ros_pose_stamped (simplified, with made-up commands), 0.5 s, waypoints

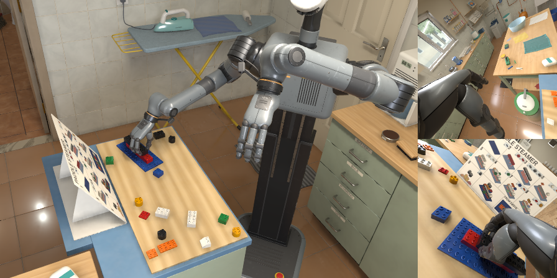R 232 -573 58, 2 1 -100, 88 -47 1, 25, tips 16 24 123, 25 66 125, 6 66 124, -13 42 56. L 592 -44 538, 0 0 -100, -100 0 0, 96, tips 17 13 122, 29 -106 123, 6 -107 125, -18 -107 121. Camera 1415 115 1191, -75 -25 -62, -35 93 5
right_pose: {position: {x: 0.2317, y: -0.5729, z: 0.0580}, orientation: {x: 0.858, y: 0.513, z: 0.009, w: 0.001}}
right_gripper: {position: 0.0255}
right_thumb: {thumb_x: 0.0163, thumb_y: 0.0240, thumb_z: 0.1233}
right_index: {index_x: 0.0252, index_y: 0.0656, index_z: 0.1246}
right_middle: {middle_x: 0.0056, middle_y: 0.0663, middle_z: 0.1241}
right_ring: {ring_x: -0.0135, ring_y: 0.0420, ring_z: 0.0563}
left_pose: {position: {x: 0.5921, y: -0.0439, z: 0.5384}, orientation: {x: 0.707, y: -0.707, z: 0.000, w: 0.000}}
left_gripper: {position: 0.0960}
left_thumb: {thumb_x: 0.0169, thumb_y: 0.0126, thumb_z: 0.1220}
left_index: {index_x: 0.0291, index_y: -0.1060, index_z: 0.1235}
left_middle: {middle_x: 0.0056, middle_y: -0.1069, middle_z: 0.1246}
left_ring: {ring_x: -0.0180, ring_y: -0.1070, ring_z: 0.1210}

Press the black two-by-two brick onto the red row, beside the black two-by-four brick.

right_pose: {position: {x: 0.2317, y: -0.5728, z: 0.0432}, orientation: {x: 0.858, y: 0.514, z: 0.009, w: 0.001}}
right_gripper: {position: 0.0105}
right_thumb: {thumb_x: 0.0223, thumb_y: 0.0561, thumb_z: 0.1123}
right_index: {index_x: 0.0243, index_y: 0.0481, index_z: 0.1188}
right_middle: {middle_x: 0.0056, middle_y: 0.0527, middle_z: 0.1189}
right_ring: {ring_x: -0.0135, ring_y: 0.0430, ring_z: 0.0563}
left_pose: {position: {x: 0.5924, y: -0.0443, z: 0.5382}, orientation: {x: 0.708, y: -0.707, z: 0.000, w: 0.000}}
